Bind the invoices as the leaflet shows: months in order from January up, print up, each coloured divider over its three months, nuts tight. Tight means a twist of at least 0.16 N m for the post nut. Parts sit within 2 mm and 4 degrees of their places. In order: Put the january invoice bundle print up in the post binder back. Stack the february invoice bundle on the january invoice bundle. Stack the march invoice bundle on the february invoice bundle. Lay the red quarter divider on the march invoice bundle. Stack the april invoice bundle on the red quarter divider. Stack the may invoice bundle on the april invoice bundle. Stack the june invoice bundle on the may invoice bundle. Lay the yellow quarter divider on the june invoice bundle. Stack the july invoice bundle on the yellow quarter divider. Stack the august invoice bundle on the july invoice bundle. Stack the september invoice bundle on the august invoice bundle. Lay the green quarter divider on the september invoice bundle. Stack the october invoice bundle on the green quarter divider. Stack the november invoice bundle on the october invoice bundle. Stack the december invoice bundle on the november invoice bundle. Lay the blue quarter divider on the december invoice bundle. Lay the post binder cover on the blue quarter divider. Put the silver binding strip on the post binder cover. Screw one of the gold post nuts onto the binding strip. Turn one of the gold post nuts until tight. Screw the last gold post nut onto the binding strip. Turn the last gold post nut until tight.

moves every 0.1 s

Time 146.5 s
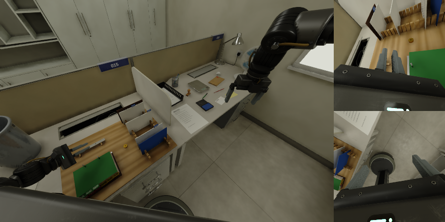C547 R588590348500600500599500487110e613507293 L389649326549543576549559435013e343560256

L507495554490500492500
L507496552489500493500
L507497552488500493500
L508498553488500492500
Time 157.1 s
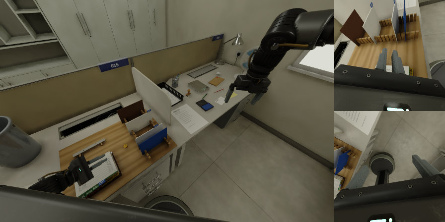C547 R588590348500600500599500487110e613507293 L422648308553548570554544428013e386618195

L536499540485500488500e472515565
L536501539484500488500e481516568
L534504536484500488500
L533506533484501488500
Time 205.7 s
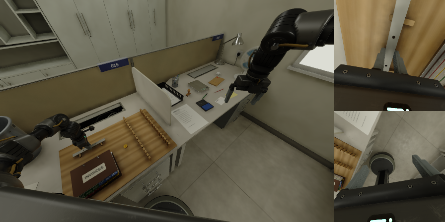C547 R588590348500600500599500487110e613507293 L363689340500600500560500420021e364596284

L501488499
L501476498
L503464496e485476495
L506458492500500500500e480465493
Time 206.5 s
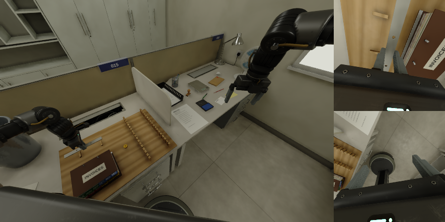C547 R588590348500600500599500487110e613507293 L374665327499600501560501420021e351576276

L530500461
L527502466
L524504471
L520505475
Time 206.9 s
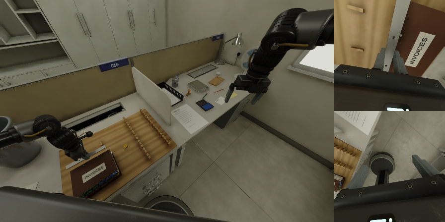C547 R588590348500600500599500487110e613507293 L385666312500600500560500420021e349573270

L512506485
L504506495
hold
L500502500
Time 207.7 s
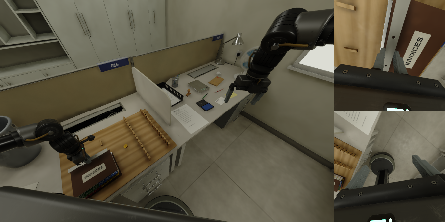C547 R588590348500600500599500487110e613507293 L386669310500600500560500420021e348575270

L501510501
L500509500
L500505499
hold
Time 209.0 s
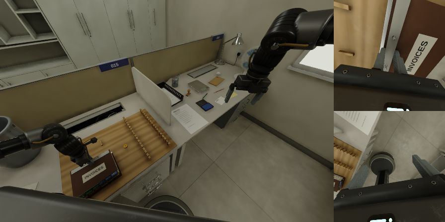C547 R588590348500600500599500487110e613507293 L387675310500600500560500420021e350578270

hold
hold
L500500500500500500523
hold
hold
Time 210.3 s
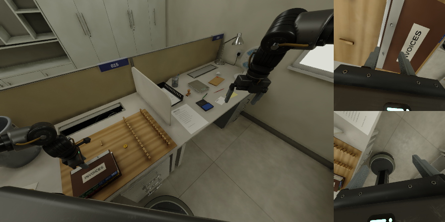C547 R588590348500600500599500487110e613507293 L384666303500600500568500426047e346570266

L487488459500482500500
L487495457500481500500
L486499458500482499500
L486503458500482499500
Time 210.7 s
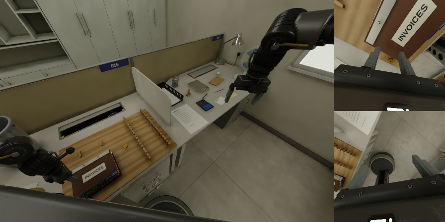C547 R588590348500600500599500487110e613507293 L379664287500600500583500445047e343553258

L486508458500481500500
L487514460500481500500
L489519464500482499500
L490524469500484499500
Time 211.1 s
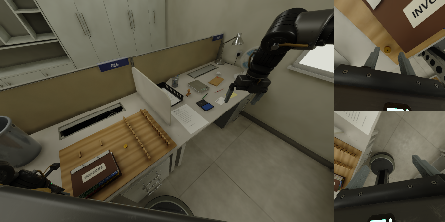C547 R588590348500600500599500487110e613507293 L373671268500600500596500473047e343546255

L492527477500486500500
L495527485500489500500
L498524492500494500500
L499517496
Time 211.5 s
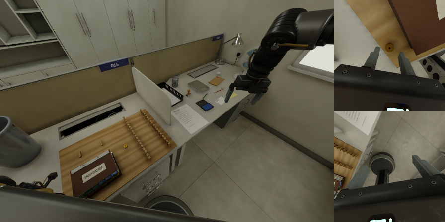C547 R588590348500600500599500487110e614507293 L371682262500600500599500486047e343554255

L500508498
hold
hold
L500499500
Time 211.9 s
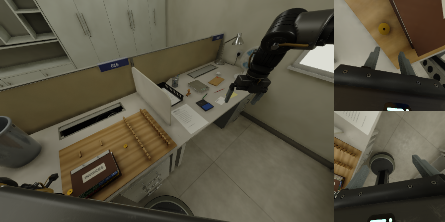C547 R588590348500600500599500487110e613507293 L371683262500600500599500486047e343556255

L498499505500502500500
L495500513500506500500
L493501520500509500500
L492502525500511500500
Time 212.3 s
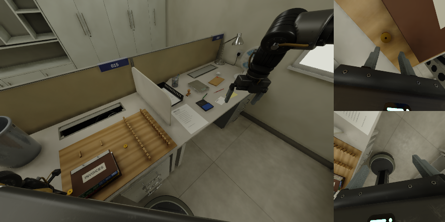C547 R588590348500600500599500487110e613507293 L369683268500600500597500476047e343557256

L493506523500511500500
L495512515500511500500
L498516506500509500500
L499516501500506500500
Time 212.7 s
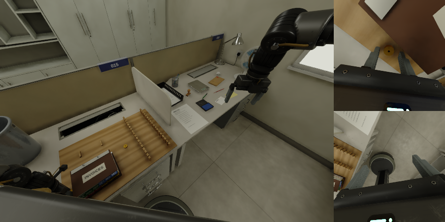C547 R588590348500600500599500487110e613507293 L367688274500600500593500463047e343562257

L500511500
L501505500500501500500
hold
hold
L500500499500500500460
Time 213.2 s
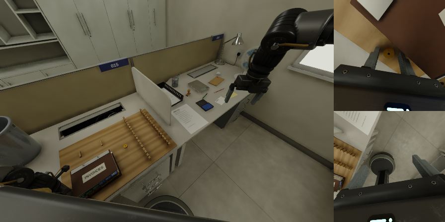C547 R588590348500600500599500487110e613507293 L367691274500600500592500461047e344565257

L500500499500500500460
L500500500500500500460
L500499500500500500460
L500499500500500500471
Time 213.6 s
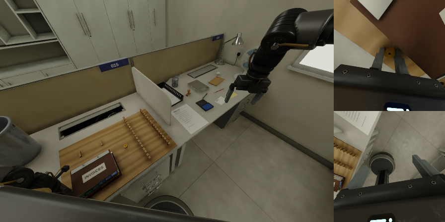C547 R588590348500600500599500487110e613507293 L367691274500600500592500461026e344565257

L500500500
hold
hold
L500493500500499500500
L500481501500497500500
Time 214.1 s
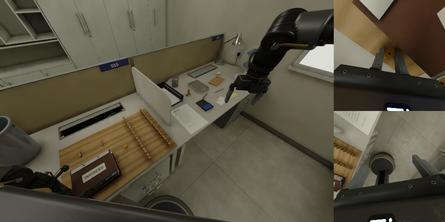C547 R588590348500600500599500487110e614507293 L367689274500600500592500462026e344564257

L500473502500492500500
L502471502500486500500
L502472503500482500500
L502474505500480500500
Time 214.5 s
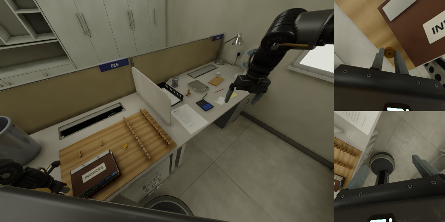C547 R588590348500600500599500487110e613507293 L367676275500600500599500483026e343553256

L503476507500480500500
L504477510500481500500
L505479513500481500500
L506481516500480500500
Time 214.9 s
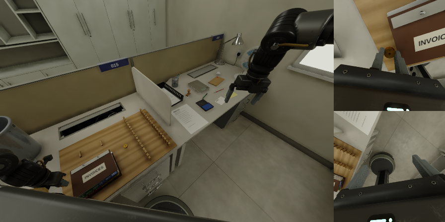C547 R588590348500600500599500487110e613507293 L369667280500600500599500513026e343546255

L507486519500480500500
L508492522500481500500
L509497524499481500500
L509499525500481500500
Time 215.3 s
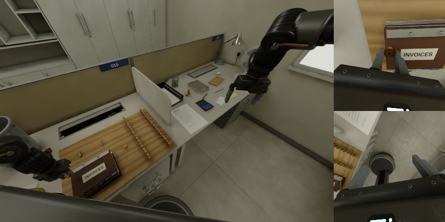C547 R588590348500600500599500487110e613507293 L373664290500600500591500541026e343550257

L509501524500481500500
L509502524500480500500
L510503525500483500500
L510504525500488500500
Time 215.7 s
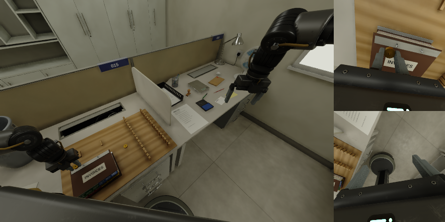C547 R588590348500600500599500487110e613507293 L377665300500600500578500563026e344560261

L508506519500493500500
L504507510500496501500
L501506502
L500503499
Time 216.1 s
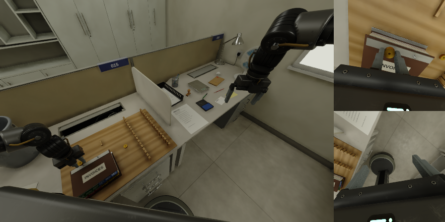C547 R588590348500600500599500487110e613507293 L378667304500600500574500567026e345567264

hold
hold
hold
L501501499
L502502498
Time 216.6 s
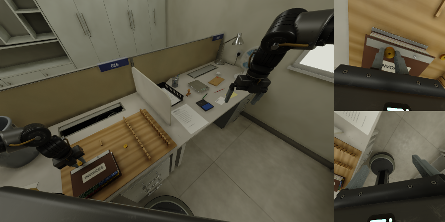C547 R588590348500600500599500487110e613507293 L378668304500600500574500567026e345567264

L502503498
L501505499
L500506500
L500507501
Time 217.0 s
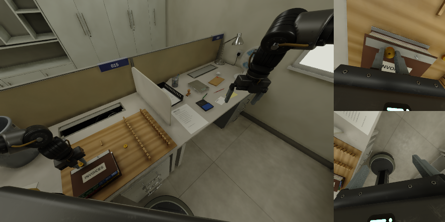C547 R588590348500600500599500487110e613507293 L379670303500600500574500567026e346568264

L500506500
L500505500
L500503500
hold
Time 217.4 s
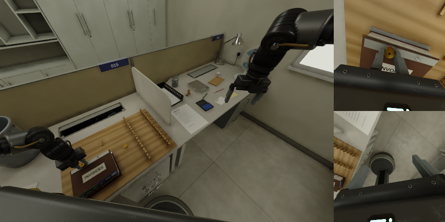C547 R588590348500600500599500487110e613507293 L379672304500600500574500567026e346570264

hold
hold
L500501500500523500500
L500501500500546500500
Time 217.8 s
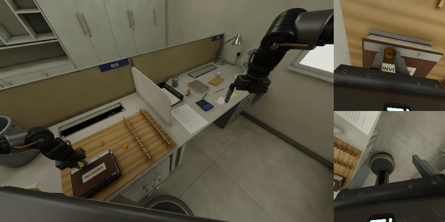C547 R588590348500600500599500487110e613507293 L379672304500600500588500548026e346569264

L500501500500555500500e500497502
L500501500500555500500
L501501500500556500500
L501501500500555500500
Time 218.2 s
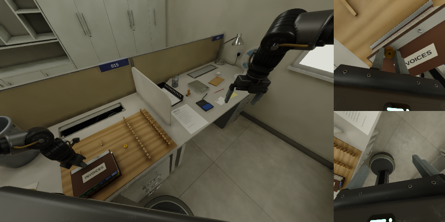C547 R588590348500600500599500487110e614507293 L379672303500600500595500469026e346569265

L502501500500555500500
L502501500500555500500
L502501500500555500500
L503501500500554500500
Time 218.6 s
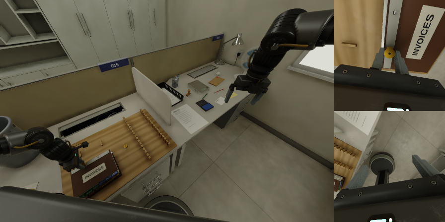C547 R588590348500600500599500487110e614507293 L378672304499600500552501414026e346568265

L503501500499556500500
L503501499499556499500
L503501499500555499500
L503501498500555499500
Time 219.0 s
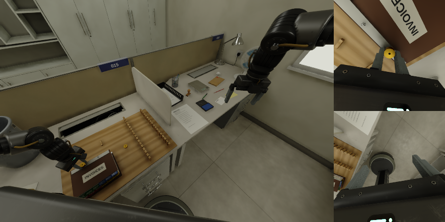C547 R588590348500600500599500487110e614507293 L378672304499600501462500408026e346568265

L503501498499555499500
L503501498499555499500
L503501497499555500500
R500500499 L502501497499556500500
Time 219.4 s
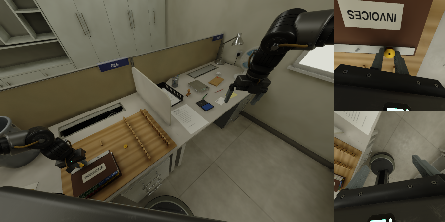C547 R588590348500600500599500487110e614507293 L379672304499600501407500465026e346569265

L502501497499556499500
L502501497499555500500
L501501497499555500500
L501501497499555500500
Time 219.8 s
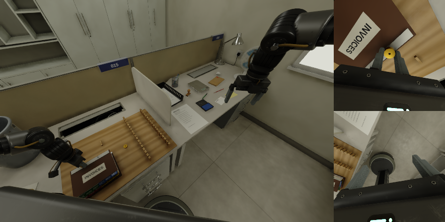C547 R588591348500600500599500487110e613507293 L379672304500600501411499545026e346569265

L501501497499555500500
L500501497499555500500
L500501497499555500500
L500501497499555500500
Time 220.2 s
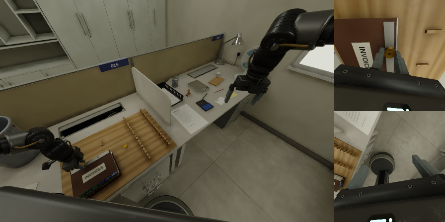C547 R588591348500600500599500487110e613507293 L379672304500600501471499596026e346568265

L499501498499555500500
L499501498499551500500
L499501499499532501500
hold
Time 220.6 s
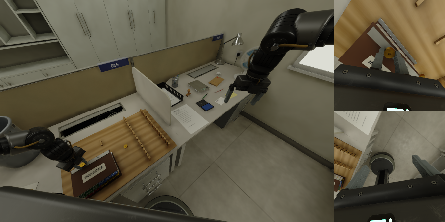C547 R588591348500600500599500487110e613507293 L379672304500600500530500595026e346568265

L499501499500502500500
hold
hold
L499501499499476500510
